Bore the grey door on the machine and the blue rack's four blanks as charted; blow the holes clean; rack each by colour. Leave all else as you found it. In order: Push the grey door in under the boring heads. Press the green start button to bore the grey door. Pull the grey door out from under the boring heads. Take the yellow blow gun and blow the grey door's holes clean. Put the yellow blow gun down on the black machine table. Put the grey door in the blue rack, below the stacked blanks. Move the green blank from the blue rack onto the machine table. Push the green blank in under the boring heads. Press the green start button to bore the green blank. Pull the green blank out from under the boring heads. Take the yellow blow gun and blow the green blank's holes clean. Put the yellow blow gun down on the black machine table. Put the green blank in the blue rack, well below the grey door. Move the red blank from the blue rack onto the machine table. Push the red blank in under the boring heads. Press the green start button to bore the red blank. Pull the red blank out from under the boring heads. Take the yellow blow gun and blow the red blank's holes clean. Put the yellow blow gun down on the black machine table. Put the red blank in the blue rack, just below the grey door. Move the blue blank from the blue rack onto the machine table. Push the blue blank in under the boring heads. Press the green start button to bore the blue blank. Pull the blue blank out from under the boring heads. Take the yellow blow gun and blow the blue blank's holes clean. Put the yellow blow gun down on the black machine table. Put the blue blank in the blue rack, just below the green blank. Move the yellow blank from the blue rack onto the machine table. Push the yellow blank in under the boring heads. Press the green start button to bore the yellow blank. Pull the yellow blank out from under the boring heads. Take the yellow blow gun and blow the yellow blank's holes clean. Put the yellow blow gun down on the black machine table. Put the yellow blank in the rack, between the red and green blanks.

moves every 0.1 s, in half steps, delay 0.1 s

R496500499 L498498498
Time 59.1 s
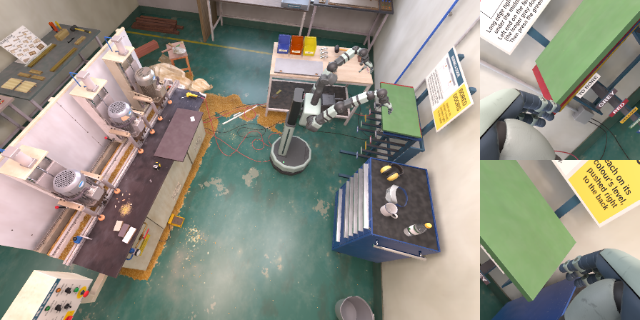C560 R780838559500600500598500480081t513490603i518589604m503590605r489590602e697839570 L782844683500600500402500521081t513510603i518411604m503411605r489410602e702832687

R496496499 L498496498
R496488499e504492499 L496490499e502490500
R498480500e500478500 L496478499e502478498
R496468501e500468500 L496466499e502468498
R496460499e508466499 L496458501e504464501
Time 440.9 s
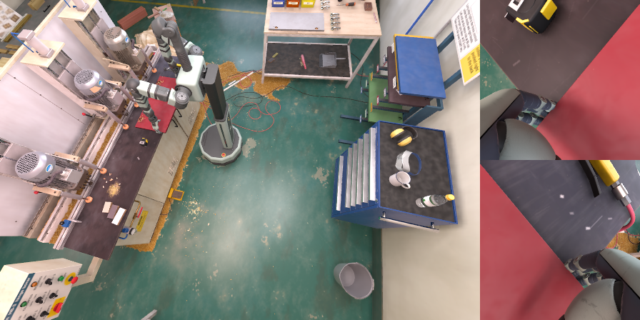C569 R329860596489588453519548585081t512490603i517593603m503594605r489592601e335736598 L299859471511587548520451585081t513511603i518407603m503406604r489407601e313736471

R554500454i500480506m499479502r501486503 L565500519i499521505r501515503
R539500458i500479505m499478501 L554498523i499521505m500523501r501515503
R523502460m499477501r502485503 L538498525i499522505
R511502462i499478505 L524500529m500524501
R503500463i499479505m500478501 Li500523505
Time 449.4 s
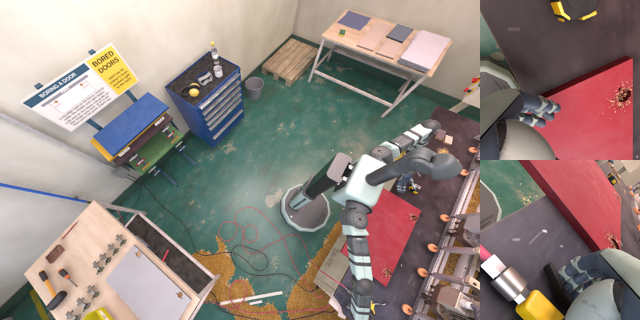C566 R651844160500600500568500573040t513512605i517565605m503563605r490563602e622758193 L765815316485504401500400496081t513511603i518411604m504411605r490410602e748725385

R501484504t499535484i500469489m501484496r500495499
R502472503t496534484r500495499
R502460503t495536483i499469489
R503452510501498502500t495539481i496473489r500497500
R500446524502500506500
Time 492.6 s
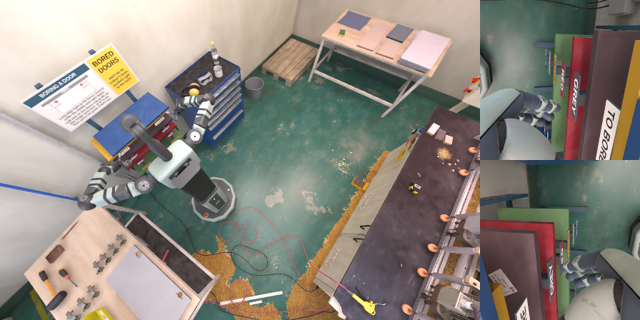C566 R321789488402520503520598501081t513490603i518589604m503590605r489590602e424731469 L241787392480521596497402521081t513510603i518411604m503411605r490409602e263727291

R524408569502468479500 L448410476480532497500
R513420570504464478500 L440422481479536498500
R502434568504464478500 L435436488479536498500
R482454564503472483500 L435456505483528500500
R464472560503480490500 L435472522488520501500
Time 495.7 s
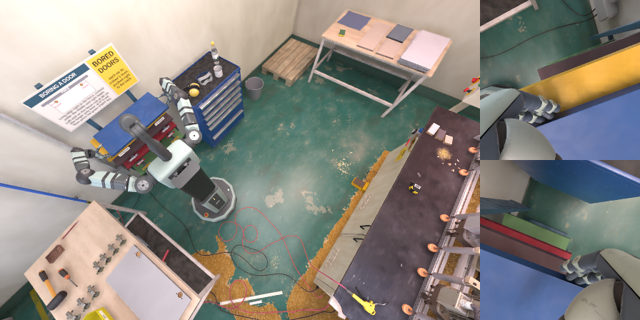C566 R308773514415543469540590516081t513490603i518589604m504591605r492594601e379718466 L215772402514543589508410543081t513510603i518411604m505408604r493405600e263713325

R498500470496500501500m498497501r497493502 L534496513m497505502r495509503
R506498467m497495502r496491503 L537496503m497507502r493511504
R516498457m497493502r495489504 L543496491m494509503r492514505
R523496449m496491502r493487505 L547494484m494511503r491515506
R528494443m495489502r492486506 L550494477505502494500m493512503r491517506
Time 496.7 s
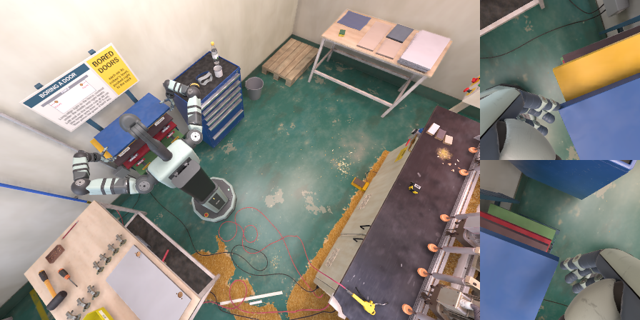C566 R319773498415544470541590516081t513490603i519591604m502584606r487583604e403715468 L230771393516544589509410543081t513510603i518410604m501416606r486420604e265710307

R523500477498502501500m501507499r501503499 L520500476m502493499
R516498484i500503499m501504499 L513498483m502494499r501497499
R509500491r501501500
L504500495
hold
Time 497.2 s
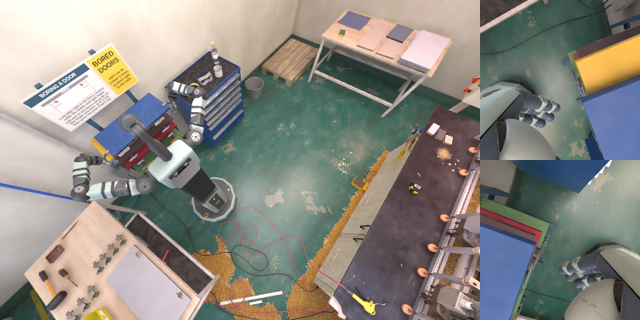C566 R324773492415543470540590514081t513490603i517587605m503589605r489590602e411717468 L234771388516543589508410542081t513510603i518410604m503411606r489410602e266711301

hold
L502498499
hold
R503496498 L503496498
R503496498 L503496498
hold
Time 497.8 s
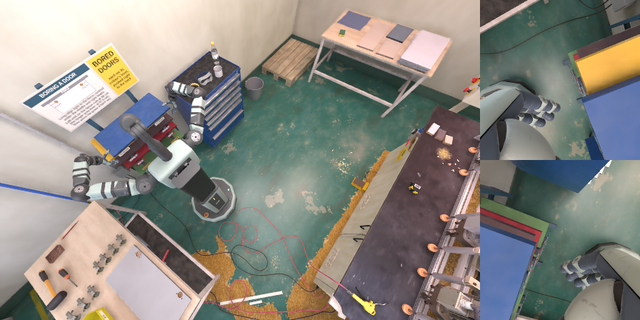C566 R324773492415543470540590514081t513490603i517589604m503589605r490590602e411717468 L234771388516543589508410542081t513510603i518410604m503411605r490410602e266711300

R503498498
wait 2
R502498506 L498498497
R502496516 L492496496
R504496529500498500500 L483496497
R503494542 L477496499
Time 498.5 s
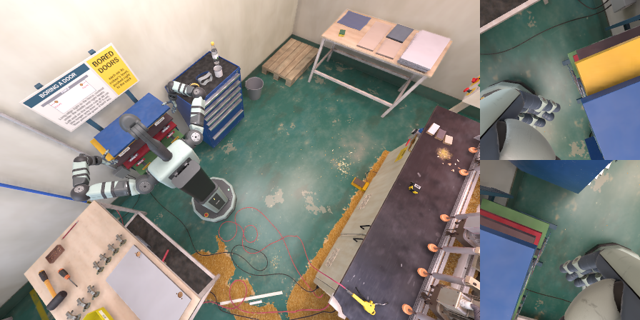C566 R325772494415543470540591514081t513490603i517589604m503589605r490590602e411716468 L233770387516543589508410542081t513510603i518410604m503411605r490410602e266711301

R502494550500498500500 L473496500502498499500
R498496553 L470496502
R488496548 L465496510
R474496546501498502500 L459498522
R459500546 L453500534
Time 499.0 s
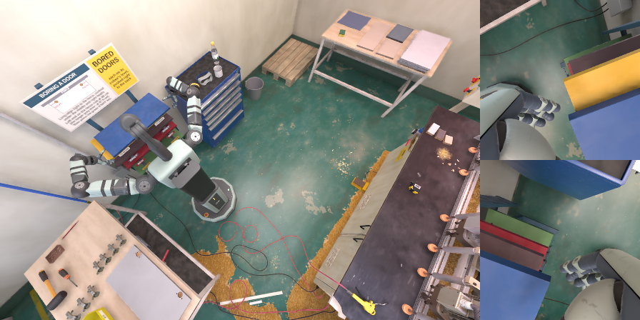C566 R324771507415543469540590514081t513490603i517589604m503589605r490590602e399715468 L225770389516542589507409541081t513510603i518410604m503411605r490410602e265711306

R449504546 L449504542
R446504538 L453504544
R452502529 L462504540
R465500510 L480502531501498502500
R478498493 L500498524
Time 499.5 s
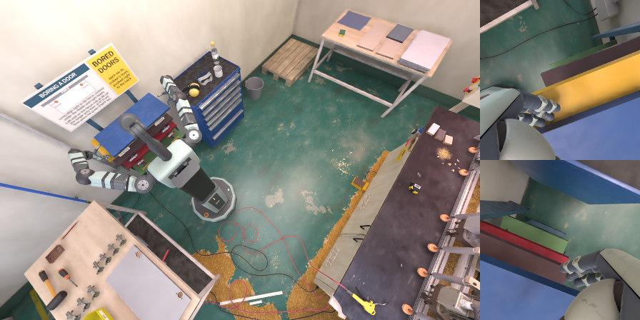C566 R310773519415542468540591515081t513490603i517589604m503589605r490590602e374722466 L212771400516542589507409542081t513510603i518410604m503411605r490410602e262713325

R486496483 L514494520
R488494477 L522494517
R487494475 L522494521r499503501
R484494474r498497501 L526494526
R485496472r497494502 L530494528m498504501r497507503
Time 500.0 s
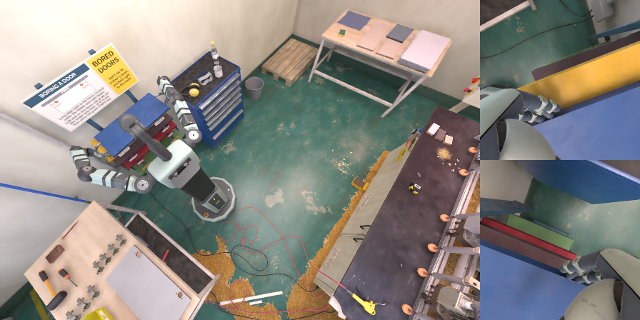C566 R305772517415543469540590516081t513490603i517589604m504591605r492594601e371721464 L212770404515543589508410542081t513510603i518410604m505408605r493405600e263713329

R485496469m497495502r497491503 L534494527m497507502r494510504
R492496464m497492503r495488504 L537494520m495510503r492514506
R499498461m494490503r494485505 L541494513m493513504r491516507
R509496457m493487504r492483506 L548494502m492515504r490518507
R517496451m492485504r491481506 L554494496m492517504r490521507
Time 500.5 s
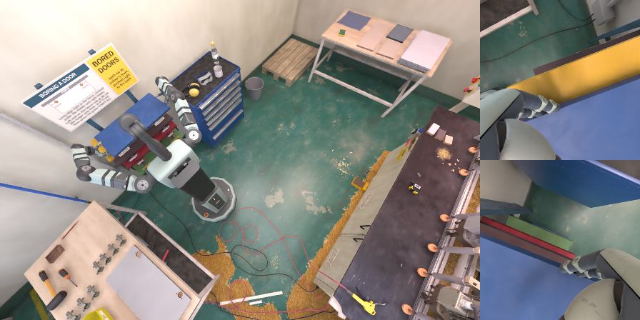C566 R305771514416546470542589519081t513490603i517589604m509598603r497600598e375717465 L215769405513546588510411545081t513511603i518410604m509401603r496399597e264711328

R520496446m491483504r490480507 L557494491509502491500i500501500m491519504r489524508
R523494442489502505500m491481504r490478507 L561494489m491520504r489525508
R521494440m491480504r489477507 L561494489m492521503r490527507
R520494439m491478504r489475507 L561492489i500497499m493522503r491528507e494516460
R517494441m493476504r490473507 L559492493m493523503r491530506
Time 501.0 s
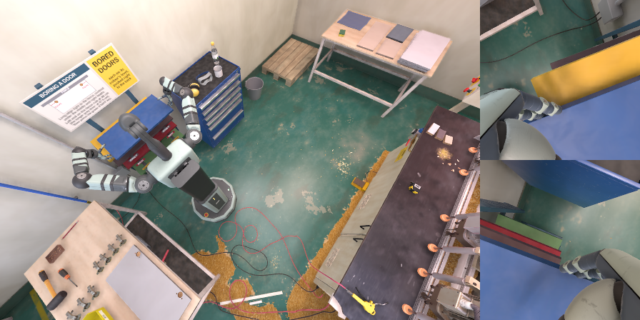C566 R315771507417547471543588519081t513490603i517589604m507598603r495599598e392714467 L223770398514547587511412545081t513510603i518415605m506403604r494402599e264709315

R512494445m493475503r490471507 L555492498m493524503r491531506
R504494450m493474503r490470507 L548492505m493525503r491532506
R496492456m493473502r490468506 L541490510m494526502r492533506
Rm493472502r490467506 Lm495527502r493534505
R481492470m494471502r491466506 L529490523m495528502r493536505
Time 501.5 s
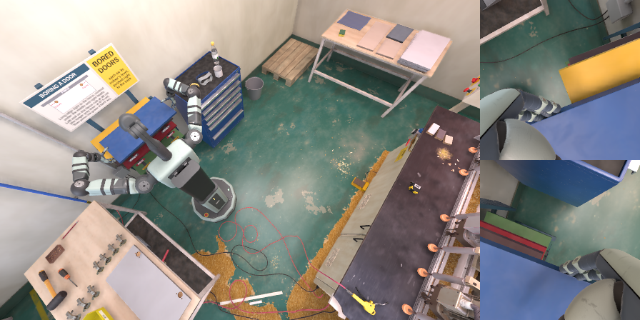C566 R322771501417548471544587520081t513490603i517589604m505596604r493597599e403714468 L230770391514548587512412546081t513510603i518411604m504405604r492403599e265710306

Rm495471502r492465505 Lm495529502r493537505
Rm496470501r492464505 Lr493538504
Rr493463505 Lm496530501r494539504
Rm497469501r493462504 Lm497530501
Lm498530501r495539503
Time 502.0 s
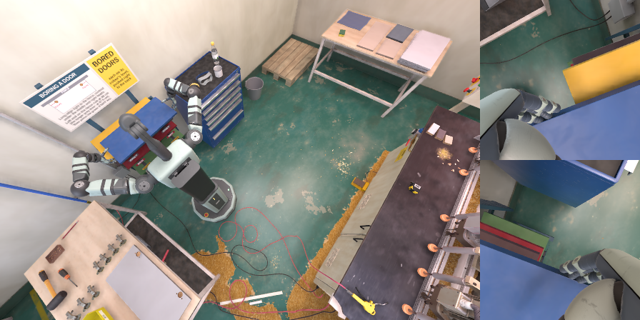C566 R323772501418549471545587520081t513490603i517589604m501593604r490595600e403714468 L230770390514549586512413547081t513510603i518411604m502407605r490405600e265710306

R475490471m498469501 L523488528m498530500
R478490476m499469500r494463503 L519490523m498531500
R485492486r495463503 L512492513
R494496495 L503494505
R501494502 L499492496r496532501
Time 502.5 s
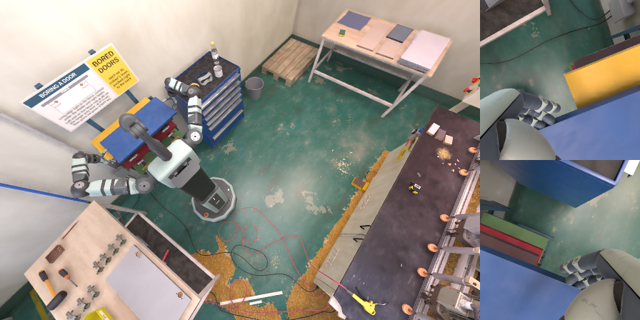C566 R324772502418549470544587520081t513490603i517589604m501584606r487589602e403714468 L229771389515548586511412547081t513510603i518411604m502416606r489411602e265710305

R510492507m500490500r498472500 L496490488m499515499r497527500
R520484508m502518501r500481500 L497484478m502485501r499513501
R530478508m502524501r502516500 L497478468m502477501r503480500
R524472503m503520499r503524500 L501474474m503478500r504473499
R518476497m502510499r503521499 L504476482r504479498
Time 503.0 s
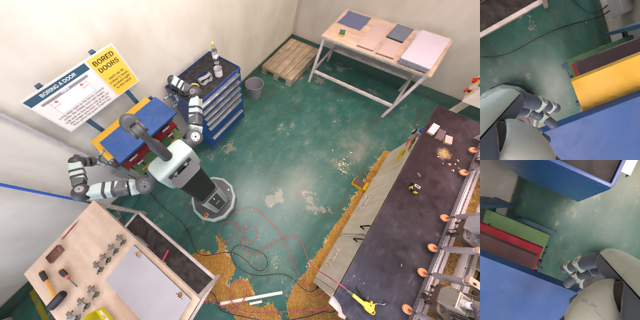C566 R329768505415543469540590515081t513490603i517589604m502583606r485570605e405715468 L228766384516542589508409542081t513510603i518411604m502418606r485427605e266711301

R509486496r504515497 L506484491m501495499r503488498
R505494497
Lr501498499
hold
hold
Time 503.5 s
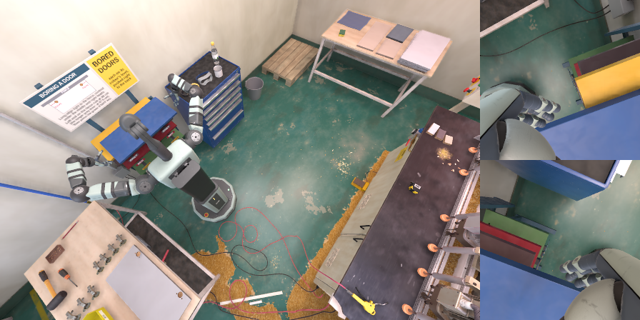C566 R331766505415543469540590514081t513490603i517589604m503589606r489590602e407713467 L228764382516542589507409541081t513510603i518411604m503411605r489410603e267711299

B495499500
B484497501
B470494502
B457492502
B448491502
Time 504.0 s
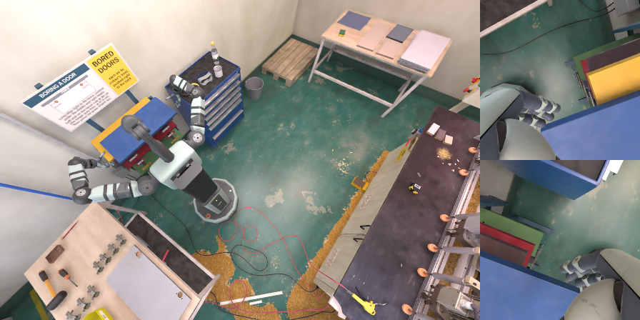C566 R336766501416543468541590514081t513490603i517589604m503589606r489590602e413713464 L234765378516542589507409542081t513510603i518411604m503411605r489410602e273711295

B443490503
B441489503
R495504503500500500500 B444489503
B451491503
B462493502
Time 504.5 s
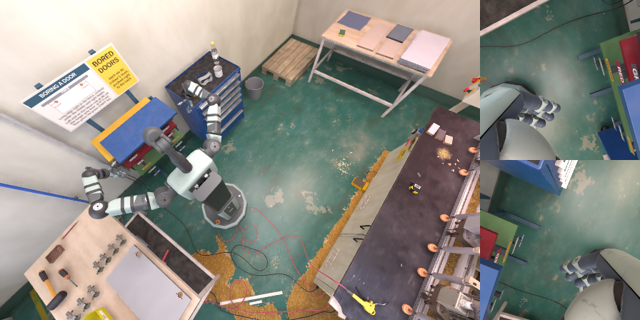C566 R364765483415542468539591515081t513490603i517589604m503589606r489590602e438713448 L263764359514542590507409541081t513510603i518411604m503411605r489410602e300711278

L496502501 B474495501
B487498501
hold
hold
hold
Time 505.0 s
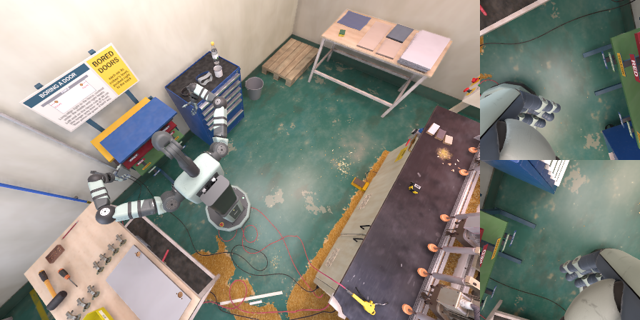C566 R371766478416542467539591515081t513490603i517589604m503589606r489590602e448714442 L271764354514542590507409542081t513510603i518411604m503411605r489410602e311710272

hold
hold
hold
hold
hold
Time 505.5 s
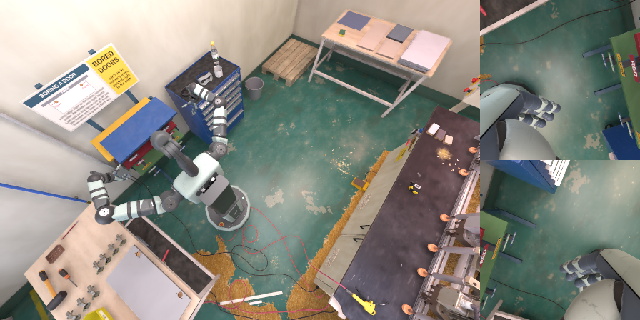C566 R372765478415542467539591515081t513490603i517589604m503589606r489590602e448713442 L271763354514542590507409541081t513510603i518411604m503411605r489410602e311711271

R485502496500506503500t500504501i500499500r500499500 L495504511503496500500t499496501i500501500
R470504489499512506500t500508501i500496501m500496500r500496500 L495504523506488501500t499492501i500504501m500504500r500504500
R451506483498520511500t500511501i500493501m500493500r500492500 L492506540510480500500t500489501i500507501m500507500r500507500
R430510478498530514500t500511500i500493500m500490500r500490500 L486510556514474500500t500488500i500507500m500510500r500510500
R417514473497536517500t499511500i500494499m500489500r500489500 L484514568517468500500t500489500i500506499m500511500r500510500
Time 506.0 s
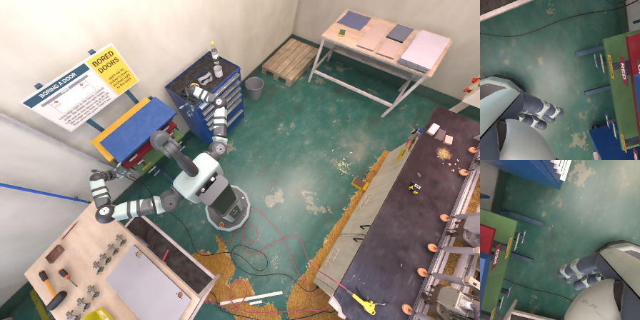C566 R362767476410537477536593510070t513499605i517580607m503584606r489584602e449716443 L269765361504537593503407537071t513501605i517419607m503416605r489416602e310712273

R408518467497538517500t499511500m500489500r500489500 L487518575518464502500t500489500m500511500r500511500
R413522457498538518500t500506500i501495499m500489500r500489500 L504524578518464504500t500494500i500505499m500511500r500511500
R423526444501536519500t500506500i501493500m500489500r500493500 L525528576516466506500t500493500i500508500m500511500r500511500
R435532433501536519500t500504500i500490500m500495500r500495500 L547530572517466507500t500496500i500510500m500505500r500505500
R441536424503536518500i500496500m500496500r500496500 L563534571517464507500i500504500m500504500r500504500
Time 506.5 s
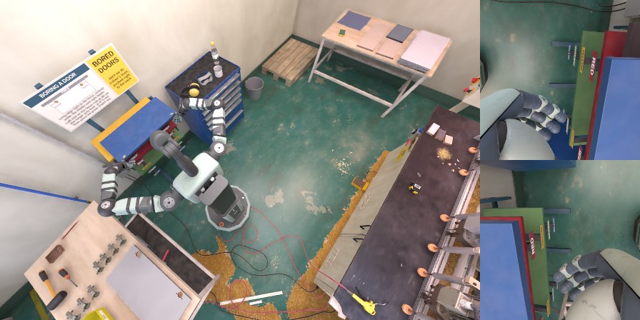C566 R339773466403522510522598500045t513511605i518571606m503567606r489569602e445723446 L269771382473521594495402521044t513488605i517430606m503433605r489433602e305717281

R440538420504536519500i500496500 L567538573517464507500i500504500
R438538424504536519500t501507499i500496499m500496499 L563538575517464510500t500493499i500504499m500503499
R442538429504534517500t501500500i500498500m500499500 L560536570516466508500t499500500i500501500m500501500
R449534436505530514500t500499500i500499500 L554530562515470507500t500501500i500501500
R462524451503524510500m500501500 L541520544512478506500
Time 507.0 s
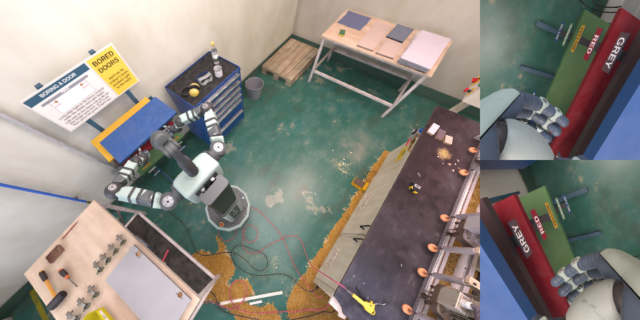C566 R324782448408506539506600499035t513517604i518564605m503563605r489565602e425726445 L284780400445506584497400506035t513483604i517436605m503436605r489435602e304719304

R477514465501516509500m500501500 L530512528508486504500
R492504481 L515504511504492502500
hold
hold
hold
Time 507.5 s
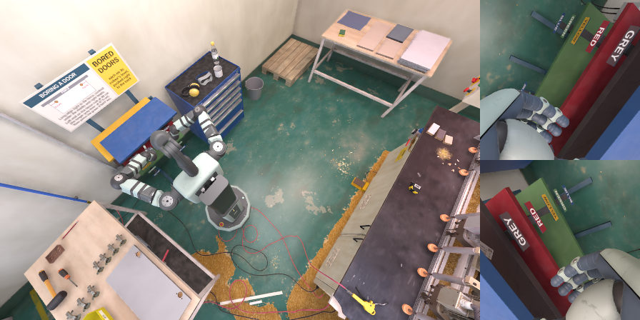C566 R318785441413500550500600500038t513514604i518564605m503565605r489565602e412728441 L290784407435500576500400499037t513486604i517436605m503436605r489435602e307722318

hold
hold
R500498500
R501498502 L500498497
hold
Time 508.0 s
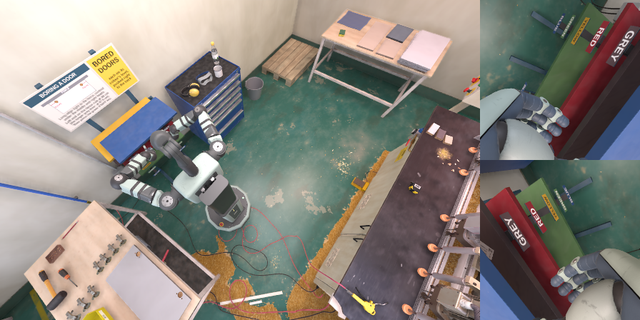C566 R317785441413500549500600500038t513514604i518564605m503565605r489565602e412728441 L289784407435500576500400500037t513486604i517436605m503436605r489435602e307722318

hold
hold
R497498502 L495500503
R489498508502502503500 L488498511502500503500
R479498515505502504500 L480498520503500505500
R472498523506500505500 L471500528503500505500
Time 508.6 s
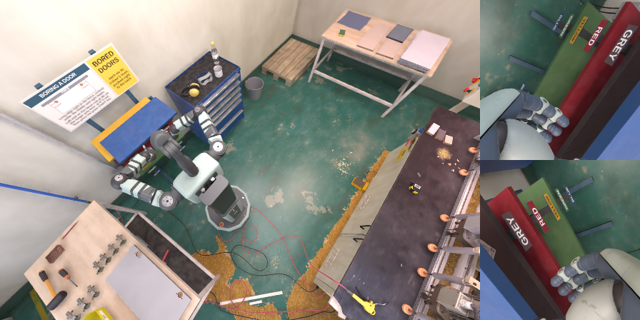C566 R316785443413499550499600500038t513514604i518564605m503565605r489565602e411729440 L288784409435499576501400499037t513486604i517436605m503436605r489435602e307722318

R465498527505500507500 L463500534503502505500
R463498531503500505500 L460498536503502505500
R458496535 L458498537502500503500
R457496536 L457498536
R458496535 L458498535501500502500
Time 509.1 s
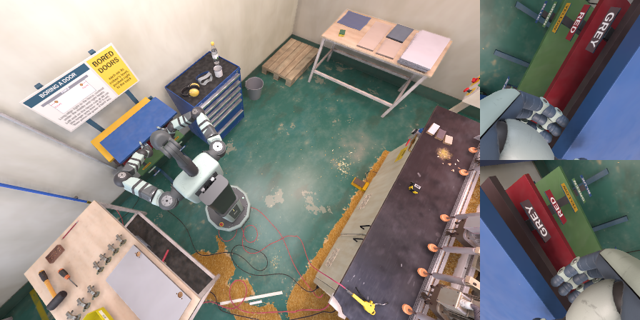C566 R306785451414494550495600504038t513514604i518564605m503565605r489565602e407731439 L277784419436494577505400496037t513486604i517436605m503436605r489435602e308726323

R462498532501500502500 L462498532
R465498527 L465498527501500502500
R473500521502500503500 L471500521502500503500
R480500517506500505500 L480500517505500507500
R487500512509500509500 L488498511506500508500
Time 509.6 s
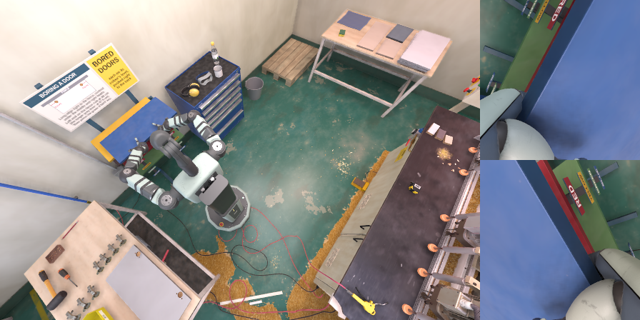C566 R295785460414492550494600505038t513514604i518564605m503565605r489565602e400734435 L266784427436492577506400495037t513486604i517436605m503436605r489435602e310730330

R493500507506500508500 L490498510507500507500
R495500506503500505500 L490500507506500505500
R498502504502500503500
L497502502501500502500
hold
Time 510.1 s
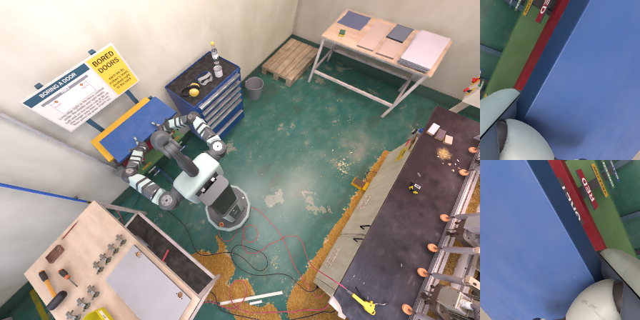C566 R293785462415485550488599510038t513514604i518564605m503565605r489565602e399737434 L264783429437485576511401491038t513487604i517436605m503436605r489435602e311733331

hold
hold
Lt500499500
hold
Rt500501500
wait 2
Rt499500500i500496500m500496500r500496500 Li500504500m500504500r500504500
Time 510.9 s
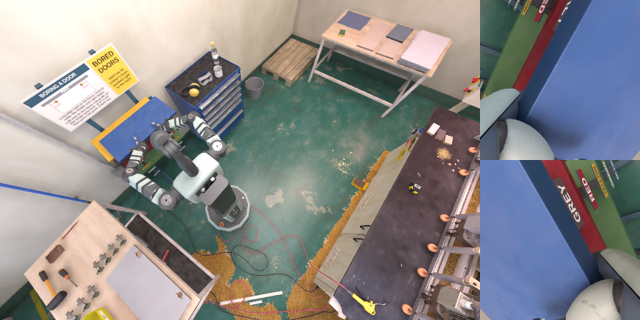C566 R293785462414485550489599510038t513514604i518564605m503565605r489565602e399737434 L264783430437485576512401491038t513487604i517436605m503436605r489435602e311733332

Rt500499500i500495500m500495500r500495500 Lt500500501i500505500m500505500r500505500
Rt500499500i500495500m500495500r500495500 Lt500500501i500505500m500505500r500505500
Ri500495500m500495500r500495500 Lt501500500i500505500m500505500r500506500
Ri500495500m500495500r500495500 Lt500499500i500505500m500505500r500506500
Rt500501500i500495500m500495500r500495500 Li500505500m500505500r500506500
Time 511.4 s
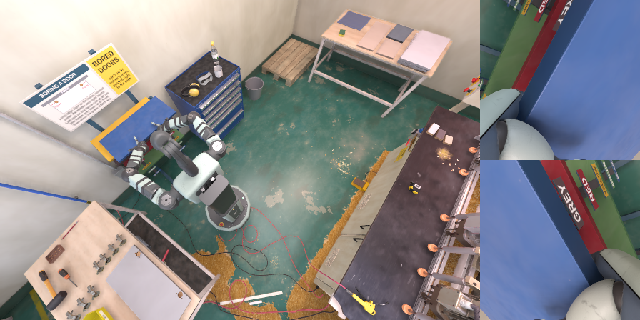C566 R293785462415485550488599510033t512513604i518559605m503559605r489560602e399737434 L264783430437485576512401491033t513487605i517442605m503442605r489441602e311733332

Ri500499500m500494500r500495500 Li500501500m500506500r500506500
Rt501510499i500495499m500498499r500495500 Lt501482496i500509497m500504498
Rt502527493i499486495m500494497 Lt503465488i500518493m501508495r500505498
Rt504540484i499477490m500489494r501493498 Lt505457480i499525489m501513493r501509497
Rt504533484i499475488m501486493r501490496 L502500496505500504500t504471486i499525489m501513494r501510496
